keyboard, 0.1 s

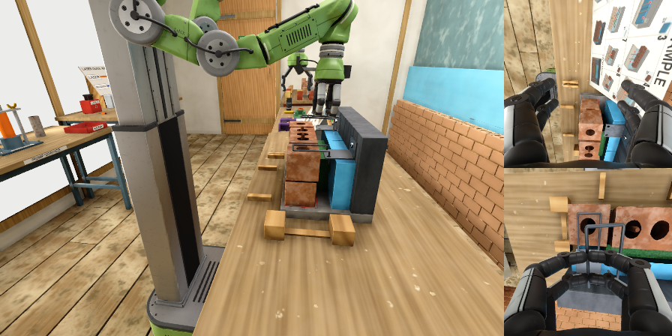R 189 146 663, -8 99 -11, 11 11 99, 0, tips 18 -8 130, 18 7 131, -18 7 131, -18 -8 130. L 205 117 1197, 0 100 0, 99 0 -13, 98, tips 18 57 146, 18 -57 146, -18 -56 147, -18 57 146. Base. Camera 1167, -1 40 92, 100 3 0

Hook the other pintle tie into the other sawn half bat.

R> d1 r3 w19 l1 L> x1
